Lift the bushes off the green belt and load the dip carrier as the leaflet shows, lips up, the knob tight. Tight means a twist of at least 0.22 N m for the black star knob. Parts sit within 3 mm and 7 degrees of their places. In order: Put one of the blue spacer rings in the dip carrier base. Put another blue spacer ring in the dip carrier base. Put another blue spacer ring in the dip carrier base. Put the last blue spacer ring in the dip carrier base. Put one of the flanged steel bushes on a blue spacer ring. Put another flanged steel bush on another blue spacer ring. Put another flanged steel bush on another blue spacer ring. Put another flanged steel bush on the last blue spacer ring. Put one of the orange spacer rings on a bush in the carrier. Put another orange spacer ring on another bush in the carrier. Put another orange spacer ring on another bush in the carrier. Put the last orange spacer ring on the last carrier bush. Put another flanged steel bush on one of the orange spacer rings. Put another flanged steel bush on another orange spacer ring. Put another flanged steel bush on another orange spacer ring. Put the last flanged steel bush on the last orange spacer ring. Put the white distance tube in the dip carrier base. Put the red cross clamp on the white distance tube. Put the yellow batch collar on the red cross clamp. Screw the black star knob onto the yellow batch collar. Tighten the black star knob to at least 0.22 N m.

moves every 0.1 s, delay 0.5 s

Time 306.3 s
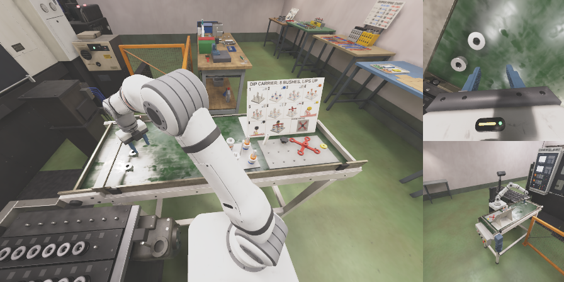C548 R409636360501600500561500579053e477545309 E494548

hold
hold
R500509500500497500500
R500518500500495500500
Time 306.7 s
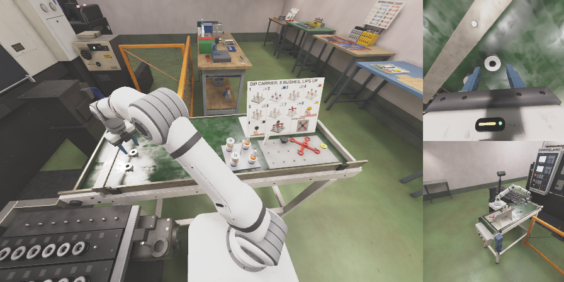C548 R399640361501600500556500583053e471551311 E494548

R500524500500496500500
R499521500
R500513499
R500505500
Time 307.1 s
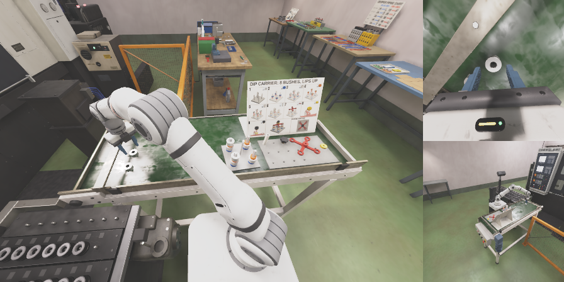C548 R399640361500600500556500583053e471551311 E494548

hold
R501499500500500500460
R500499500500500500460
R500499500500500500460
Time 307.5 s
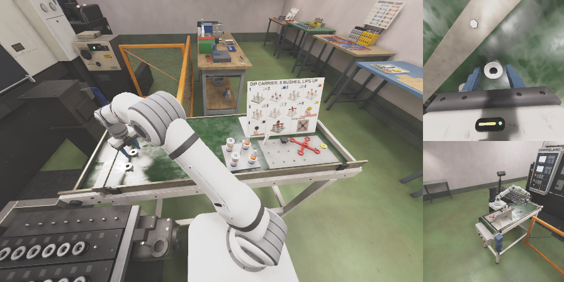C548 R399649361500600500553500585053e469554313 E494548

R500500500500500500460
R500500500500500500460
R500500500500500500490
R500498500500500500490
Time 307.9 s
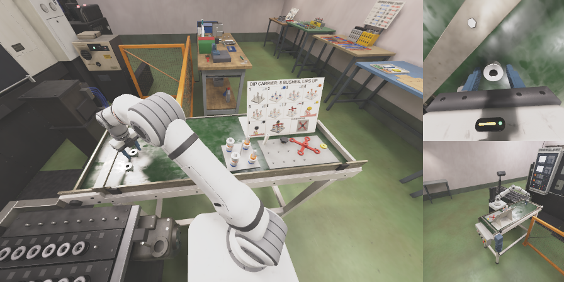C548 R399650361500600500553500585053e469554313 E494548

R500487500500500500490
R500474500
R500465500
R500466499
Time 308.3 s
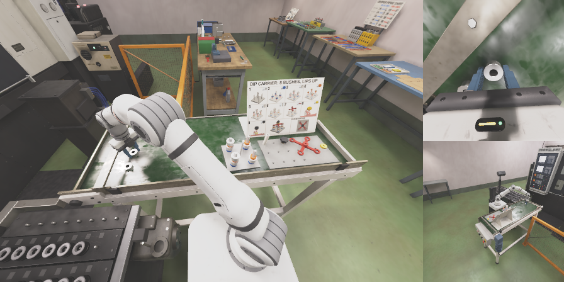C548 R399649361500600500553500585039e469554313 E494548

R500478500
hold
R500499500
hold
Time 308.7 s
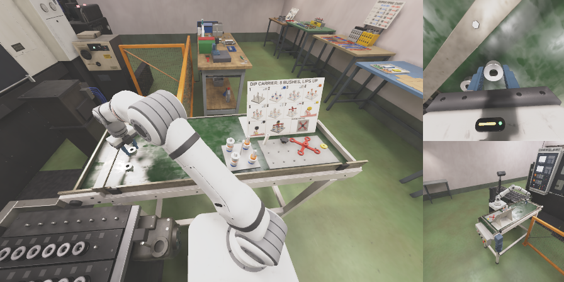C548 R399641361500600500553500585039e471552312 E494548

hold
hold
hold
R516497501500502500500
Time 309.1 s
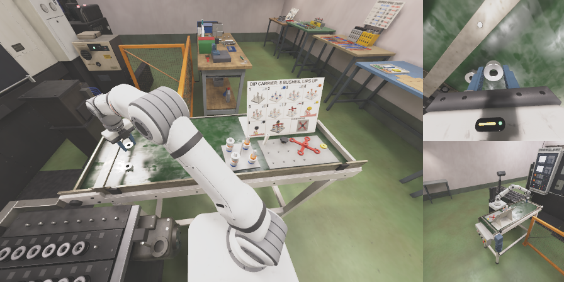C548 R399636361500600500553500585039e472550311 E494548

R534495502500505500500
R550491503500507500500
R556490504500508500500
R559491504500509500500
R560491504500509500500
R560490503500509499500
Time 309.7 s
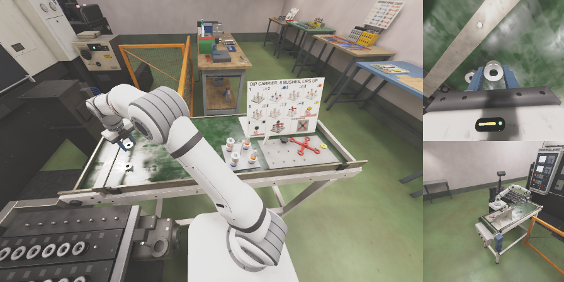C548 R403636361500600500554500584039e477546310 E494548

R559490503500509499500
R559490504500509499500
R560491504500509500500
R560491504500509499500
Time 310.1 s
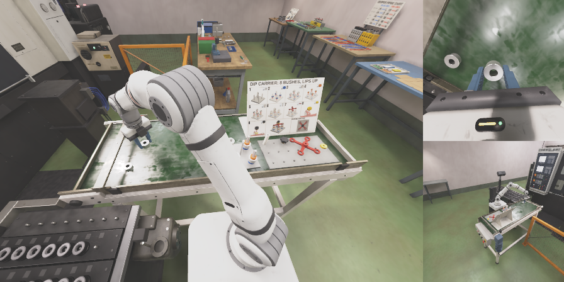C548 R425632363499600500563500577039e491535306 E494548

R559491504500509499500
R559490504500509499500
R559490504499509500500
R559490504499509500500
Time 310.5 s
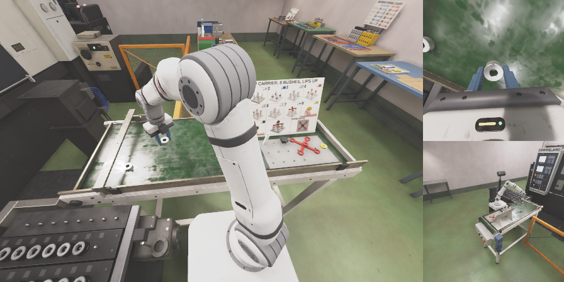C548 R449629365499600500573500569039e505527301 E494548

R559491504500509499500
R559491504500509499500
R560491504500508499500
R560491505500508499500
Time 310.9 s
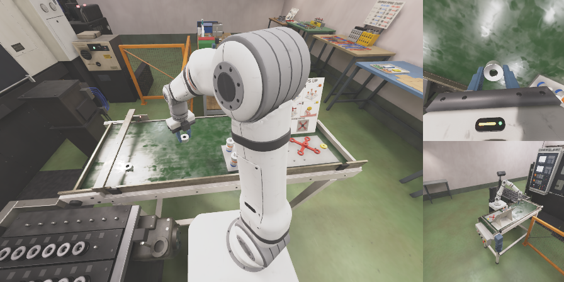C548 R473625366500600500581500559039e518523295 E494548

R560492505500509499500
R559494504500509499500
R560496504500509499500
R560497505500509499500
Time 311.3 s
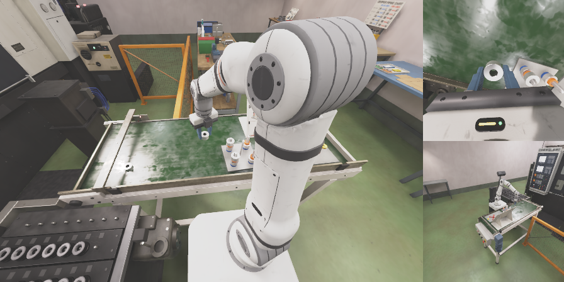C548 R497622367499600500588501548039e526520290 E494548

R557498505500509500500
R546504504500507500500
R533509503500504499500
R517508502500502499500
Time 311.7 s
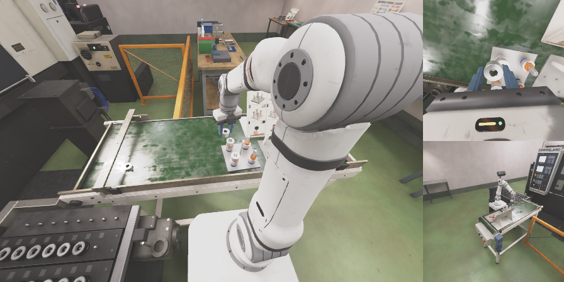C548 R521620369499600500593501537039e531519286 E494548

R506503501
hold
hold
hold
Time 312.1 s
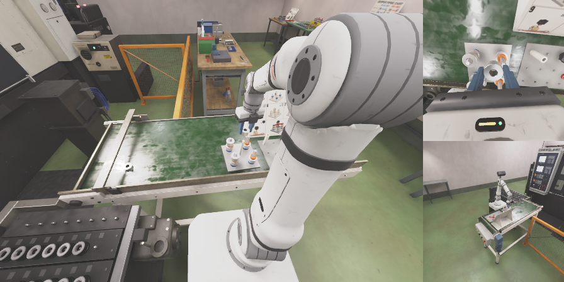C548 R541620370499600500596501527039e535520288 E494548

hold
R500505501
R500512501
R500518500
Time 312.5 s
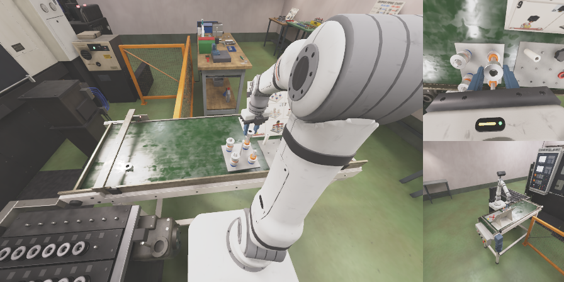C548 R544622371500600500597500526039e535520289 E494548

R500520500
R500522499
R500522500500500500515
R500514500
hold
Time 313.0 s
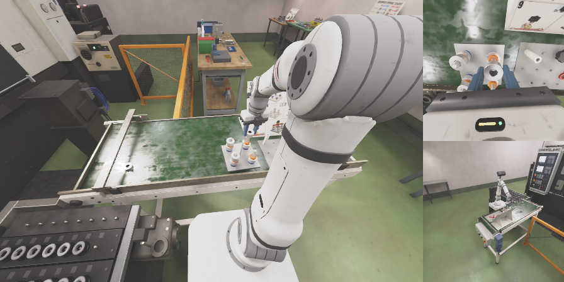C548 R544625371500600500597500526039e535520291 E494548

hold
hold
hold
R500484500
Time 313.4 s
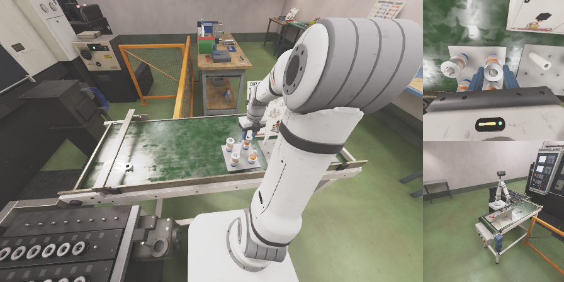C548 R544634371500600500597500526045e536522296 E494548

R496469499500499500500
R480466496500496500500
R462475492500493500500
R448487490500491500500
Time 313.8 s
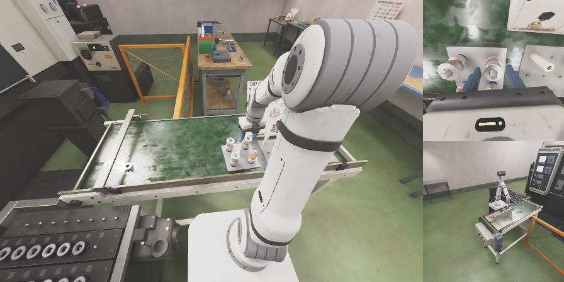C548 R544634371500600500597500526054e536522296 E494548

R444495488500490500500
R442500487500490500500
R441501487500489500500
R441503487499489500500
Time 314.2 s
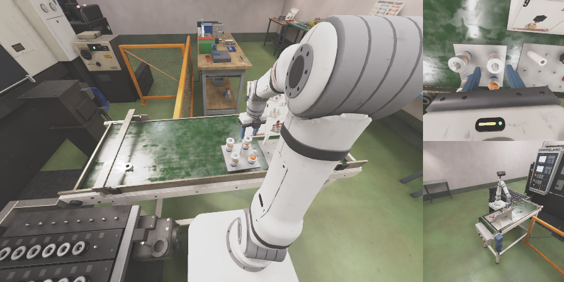C548 R539624370500600500596500529054e533520288 E494548

R442505487499489501500
R442508488500490501500
R441509488500490501500
R441509488500490501500
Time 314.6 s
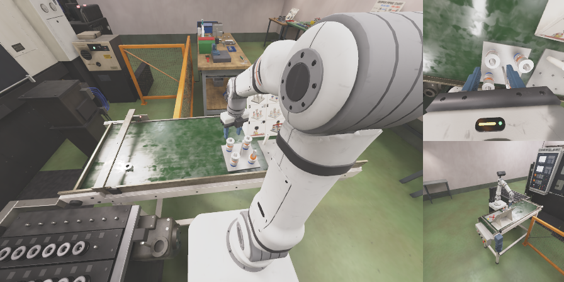C548 R517622365501600501591499542054e530519284 E494548

R441509489500489501500
R442509488500489501500
R442509488500489501500
R441508488500490501500
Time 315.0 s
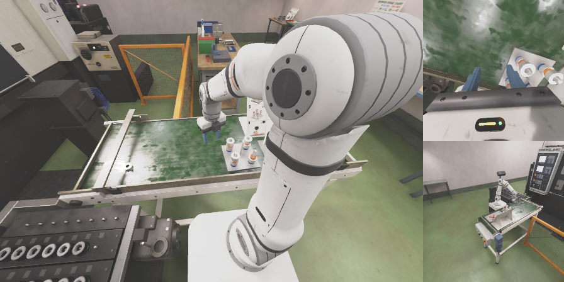C548 R493624360501600500584499555054e524520286 E494548

R441509488499490501500
R441509488499490500500
R442509488500489500500
R441509488500489501500
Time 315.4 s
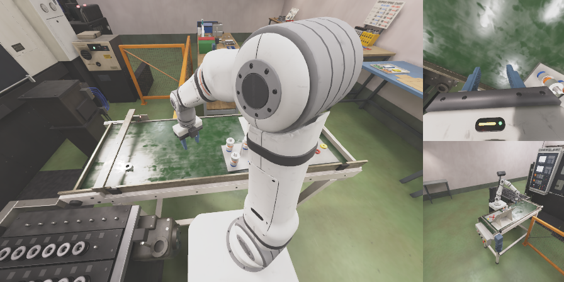C548 R470627355501600500575499566054e516522291 E494548

R441509488500490501500
R441509489500490501500
R442509488500489501500
R442509488500489501500
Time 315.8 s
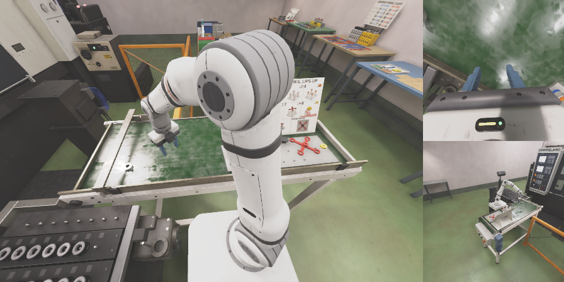C548 R446630350501600500565500576054e503526296 E494548

R445510488500490501500
R455513491500492500500
R469514494500495500500
R484510497500497501500
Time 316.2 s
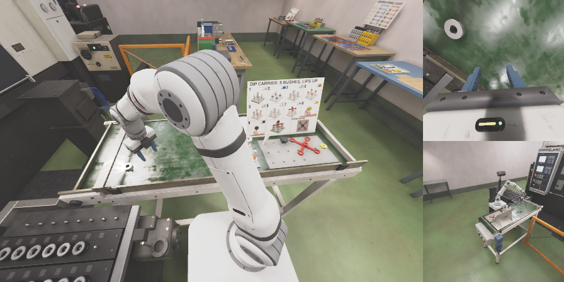C548 R423634345501600500553500585054e488533299 E494548

hold
R500500500500500501500
hold
hold
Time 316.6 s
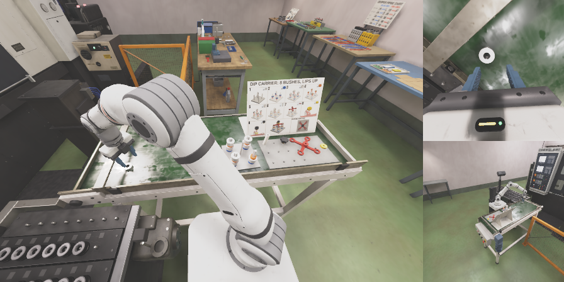C548 R404638341501600500542500591054e478540300 E494548

R500511500
R500521500
R500526500
R500520501
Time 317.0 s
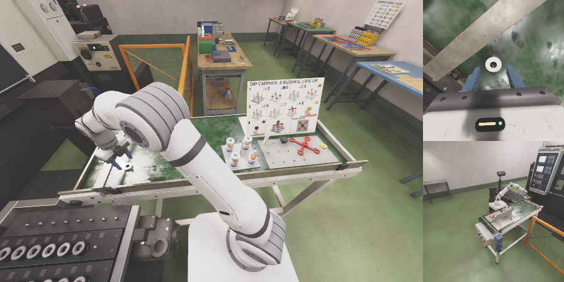C548 R400640341500600500540500592054e474543301 E494548

R500511500
hold
hold
R501500500500500500460
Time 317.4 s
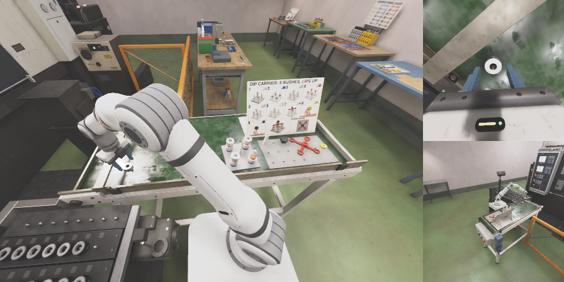C548 R400646341500600500540500592054e472545302 E494548

R501500500500500500460
R500500500500500500460
R500499500500500500460
R500500500500500500460
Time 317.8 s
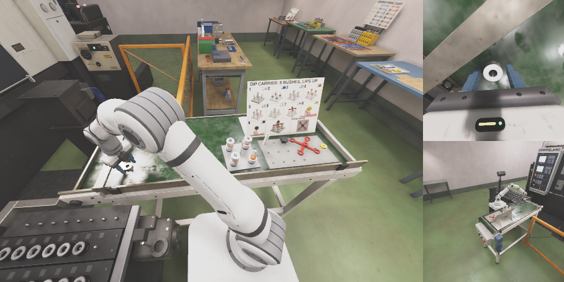C548 R400650341500600500540500592054e471546302 E494548

R500500500500500500490
R500498500500500500490
R500486500500500500490
R500473500
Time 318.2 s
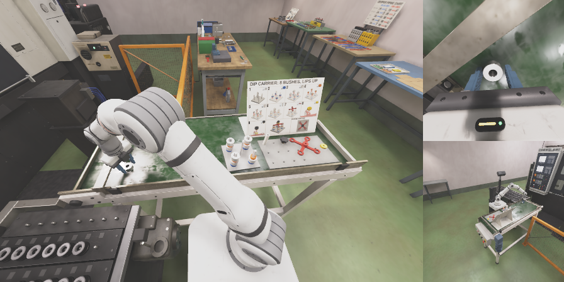C548 R400650341500600500540500592040e471546302 E494548

R500465500
R500467500
R500479500
R500490500
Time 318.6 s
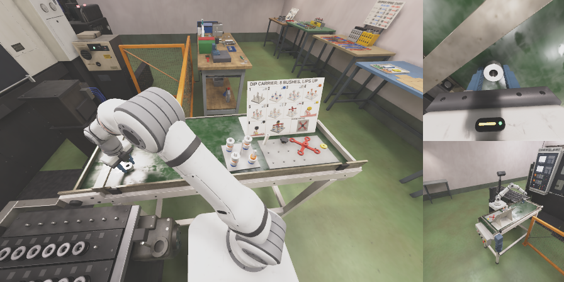C548 R400648341500600500540500592040e472546302 E494548

hold
hold
hold
R515497501500503500500
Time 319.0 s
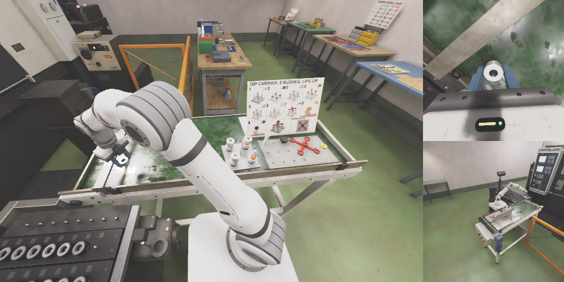C548 R400636341500600500540500592040e475542300 E494548

R531494502500506500500
R547490502500508500500
R553489502500509500500
R556490502500510499500
R557490503500511499500
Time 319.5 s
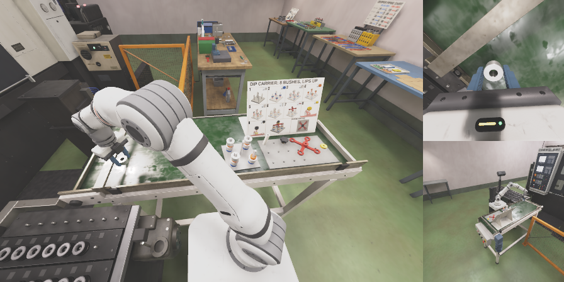C548 R400636341500600500540500592040e477541300 E494548

R557489503500510499500
R557489503500510500500
R557489503500510500500
R557489503500511499500
